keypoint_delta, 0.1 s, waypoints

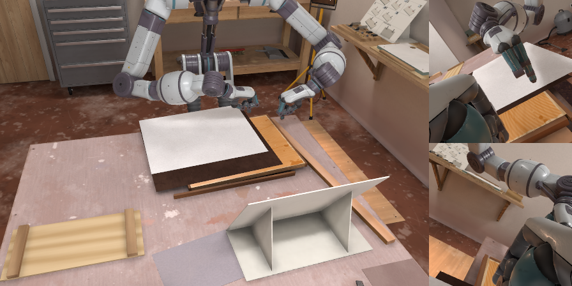R 170 833 1448, 28 94 17, 93 -32 20, 0, tips 29 54 100, 26 60 154, 8 54 93. L 319 825 1384, -19 98 3, 93 17 32, 0, tips 30 -55 100, 26 -59 153, 8 -55 93. Base. Camera 1678, 1 57 82, 100 -2 0

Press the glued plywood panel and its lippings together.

R500500501500500498500500498t501500500i500498500m500500500 L494502514502501502502501502t501500501i500501500m500500500 B500500500
